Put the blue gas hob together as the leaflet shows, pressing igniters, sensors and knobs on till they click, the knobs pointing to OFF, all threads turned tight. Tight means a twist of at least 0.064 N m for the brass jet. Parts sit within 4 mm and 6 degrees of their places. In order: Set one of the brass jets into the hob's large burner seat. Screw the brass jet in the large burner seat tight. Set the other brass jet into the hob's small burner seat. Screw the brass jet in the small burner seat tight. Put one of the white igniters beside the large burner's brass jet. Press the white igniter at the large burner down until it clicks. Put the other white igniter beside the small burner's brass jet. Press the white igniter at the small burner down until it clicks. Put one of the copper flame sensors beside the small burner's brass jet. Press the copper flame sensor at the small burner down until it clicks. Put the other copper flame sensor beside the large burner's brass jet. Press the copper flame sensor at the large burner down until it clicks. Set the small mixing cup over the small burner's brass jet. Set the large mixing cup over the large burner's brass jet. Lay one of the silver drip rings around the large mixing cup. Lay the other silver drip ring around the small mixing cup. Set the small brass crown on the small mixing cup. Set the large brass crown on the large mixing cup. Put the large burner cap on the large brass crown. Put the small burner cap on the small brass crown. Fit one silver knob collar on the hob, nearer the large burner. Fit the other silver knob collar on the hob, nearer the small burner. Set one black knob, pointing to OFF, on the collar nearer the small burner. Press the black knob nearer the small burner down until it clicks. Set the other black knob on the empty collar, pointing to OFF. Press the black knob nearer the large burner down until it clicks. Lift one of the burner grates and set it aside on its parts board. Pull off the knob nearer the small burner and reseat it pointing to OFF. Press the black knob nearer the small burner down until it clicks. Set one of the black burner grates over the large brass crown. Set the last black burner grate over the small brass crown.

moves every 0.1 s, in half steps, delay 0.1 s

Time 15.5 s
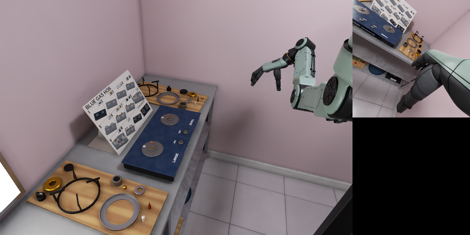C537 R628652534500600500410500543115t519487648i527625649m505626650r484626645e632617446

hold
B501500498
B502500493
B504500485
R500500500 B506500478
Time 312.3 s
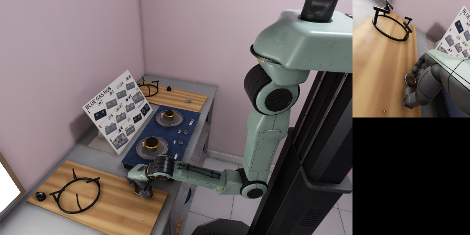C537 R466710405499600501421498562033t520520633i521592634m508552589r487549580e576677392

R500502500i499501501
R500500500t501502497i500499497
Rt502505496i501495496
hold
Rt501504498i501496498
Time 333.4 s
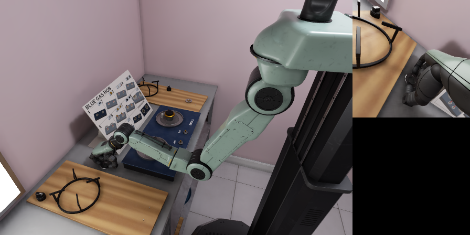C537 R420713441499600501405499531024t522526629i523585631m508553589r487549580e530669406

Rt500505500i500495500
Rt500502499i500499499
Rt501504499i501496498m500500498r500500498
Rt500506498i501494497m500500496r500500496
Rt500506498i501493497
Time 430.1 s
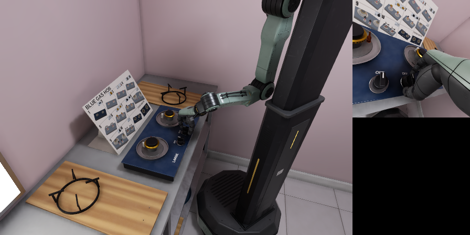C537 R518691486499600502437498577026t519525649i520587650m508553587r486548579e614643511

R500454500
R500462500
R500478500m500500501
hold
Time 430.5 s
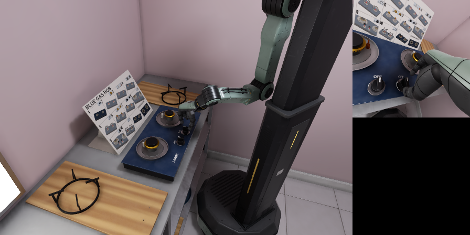C537 R518682486499600501437498577026t519525649i520587650m508553589r487548580e612643510

hold
hold
hold
R513502486
R527502475
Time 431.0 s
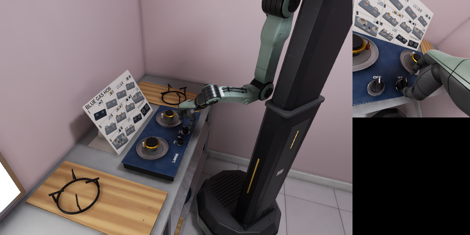C537 R518682486499600501437498577026t519525649i520587650m508552590r487548580e612643510

R529502472
R524504477
R513512486
R504520498
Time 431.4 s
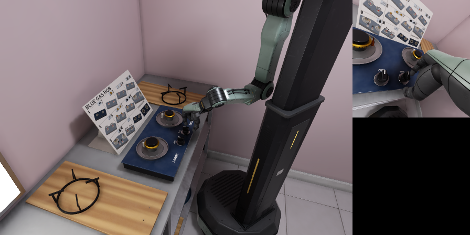C537 R524683480498600502437497577026t519525649i520587650m508552590r487548580e613643511

R500522500
R502526500
R502536500i500501500
R502542500
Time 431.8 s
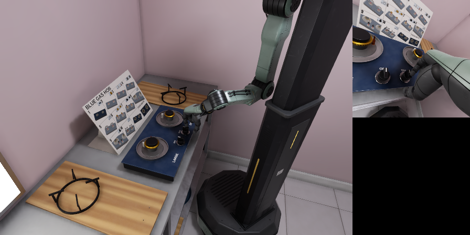C537 R524684480497600502437496577025t519525649i520586650m508553590r487548580e614643512

R502540500
hold
Ri500502502
hold
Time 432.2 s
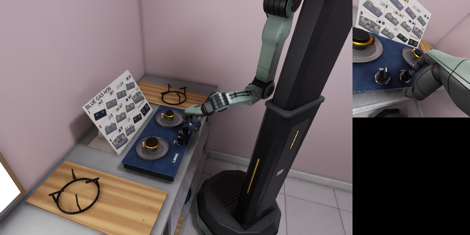C537 R524685481494600504437493578025t519525649i520586648m508553590r487548580e614643512

R502534500
R500518500i500503503
R500498502
R496478519493504491500
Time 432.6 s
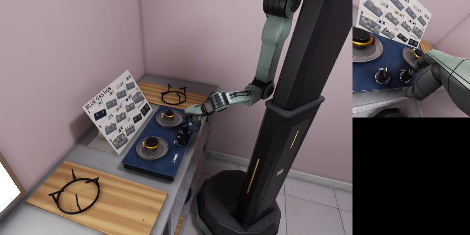C537 R524684480496600504437494577025t519525649i520587650m508553590r487548580e614643512

R492460539493512493500
R491460561496520496500i500499499
R489476576498526498500i500498498
R487484580500526498500
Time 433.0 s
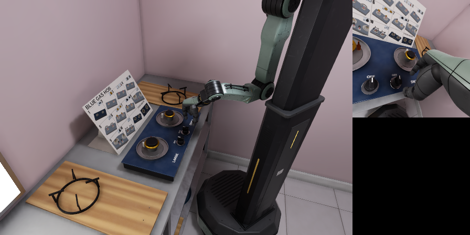C537 R522677493500600499448500586026t519525649i520587651m508553590r487548580e614643510

R488488574502524500500
R491492557504520502500
R494494537506512501500
R498496518504506502500
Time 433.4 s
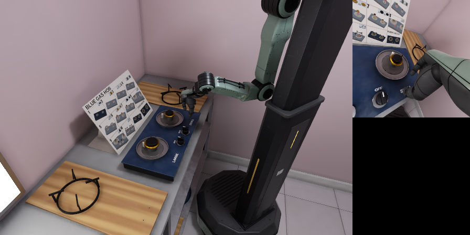C537 R520675506500600501461499592025t519525649i520587650m508553590r487548580e613643509

hold
hold
hold
hold
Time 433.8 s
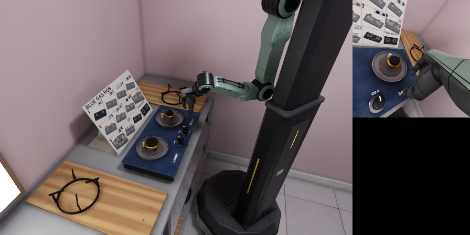C537 R520675507499600501462498592025t519525649i520587650m508553590r487548580e613643509

B499500500
B494500502
B483500507
B471499516
B461499526
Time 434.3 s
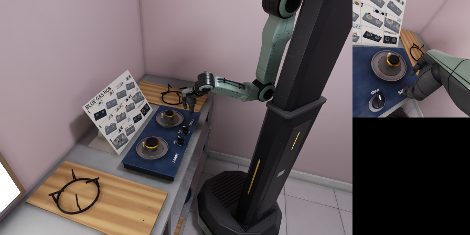C537 R522675504500600501463499593025t519525649i520587650m508553590r487548580e616643503

B454498529
B448497531
R500500500 B445497531
B446497527
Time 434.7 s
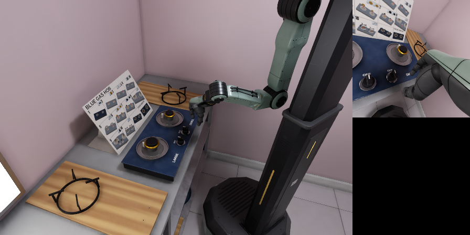C537 R532675482499600501458498591025t519525649i520587650m508553590r487548580e624643489

B448497526
B453497522
B461497518
B470497512
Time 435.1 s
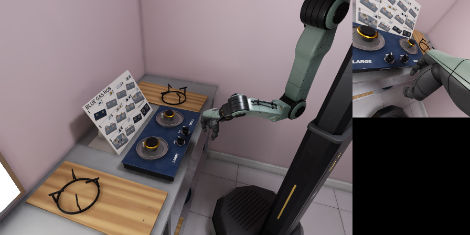C537 R546674454499600502451498587025t519525649i520587650m508553590r487548580e639643467

B481497506
B492497501
B501497502
B506498510
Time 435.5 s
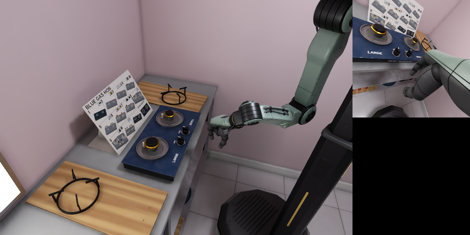C537 R551674446499600502449498586025t519525649i520587650m508553590r487548580e642643463

B510498522
B514498532
B517498540
R500500500 B519499549
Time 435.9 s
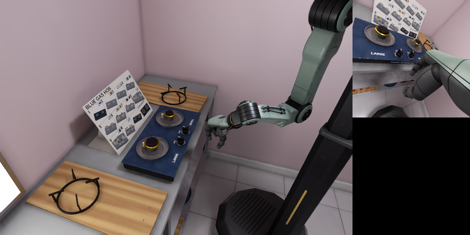C537 R547675444499600501443498582025t519525649i520587650m508553590r487548580e636643466

B522499557
B525499563
B527500570
B528500576
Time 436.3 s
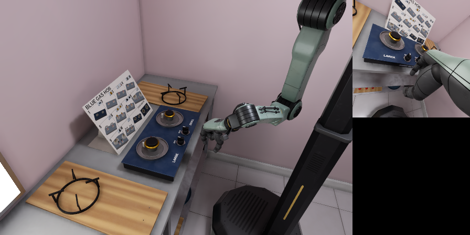C537 R542675436499600501432498573025t519525649i520587650m508553590r487548580e626643472

R499500498 B529501577
B529501578
B528501577
B528502574
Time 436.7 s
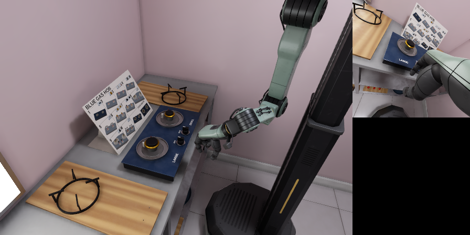C537 R536675424499600501419498558025t519525649i520587650m508553590r487548580e612643475

B527502571
B524502565
B522502558
B519501549
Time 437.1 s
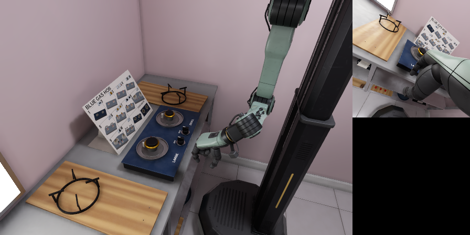C537 R535675411499600501409498542025t519525649i520587650m508553590r487548580e600643476

R502500501 B516501540
B512501531
B509501521
B504501510
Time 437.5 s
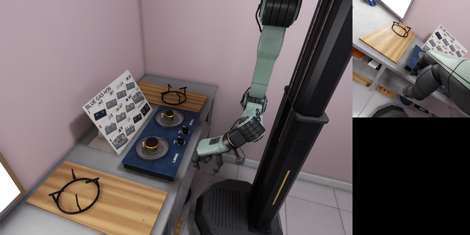C537 R535675404498600500405498532025t519525649i520587650m508553590r487548580e594643476

R499500501
hold
hold
R500500500
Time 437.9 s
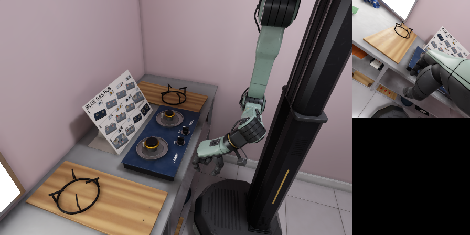C537 R535675403498600500405498531025t519525649i520587650m508553590r487548580e593643475

R500500500
hold
hold
R475502501500498500500t500497500i500503500 B500500500
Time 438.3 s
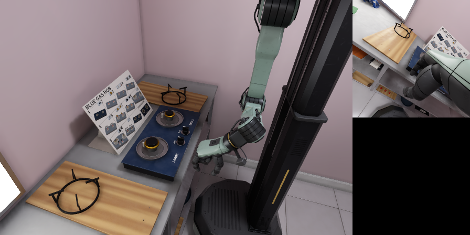C537 R535675404498600500405498531025t519525649i520587650m508553590r487548580e593643476

R446504502500494500500t500493500i500507500
R419504502499492499500t500490500i500510500
R402506502499490499500t500489500i499510500
R395506504500488500500
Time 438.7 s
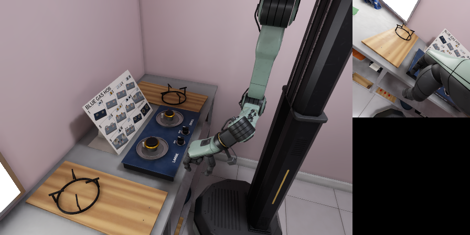C537 R524675404499600500404499528035t519519649i520593650m508553590r487548580e593643473

R394506503500488500500
R394506503499486501500
R394506503499482501500
R395506504500480503500
